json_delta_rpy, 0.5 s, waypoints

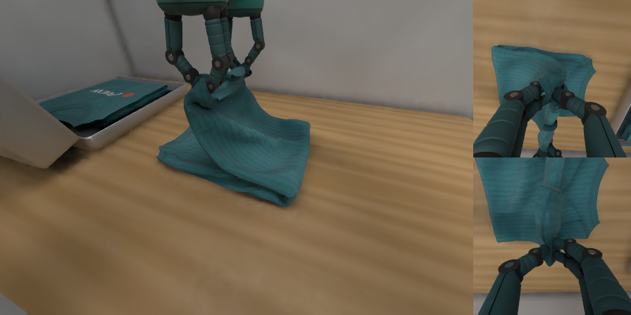R 576 -229 168, 0 -2 -100, 71 71 -1, 2, tips 0 -12 146, 12 8 147, -12 7 147. L 459 -107 170, 4 -4 -100, 70 71 0, 0, tips 0 9 144, 12 -5 146, -12 -5 147. Base. Head -25 40. Camera 185 -36 254, 69 -32 -64, -42 -91 0

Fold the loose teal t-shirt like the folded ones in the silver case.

{"right": {"position": {"x": 9.6, "y": 9.3, "z": -12.4}, "grip": 0.00, "thumb": {"thumb_x": 0.0, "thumb_y": 32.3, "thumb_z": -20.6}, "index": {"index_x": 0.0, "index_y": -24.1, "index_z": -13.2}, "middle": {"middle_x": 0.0, "middle_y": -24.5, "middle_z": -13.3}}, "left": {"position": {"x": 9.1, "y": 8.9, "z": -12.5}, "thumb": {"thumb_x": 0.0, "thumb_y": -26.6, "thumb_z": -16.0}, "index": {"index_x": 0.0, "index_y": 22.5, "index_z": -13.0}, "middle": {"middle_x": 0.0, "middle_y": 24.5, "middle_z": -14.4}}}
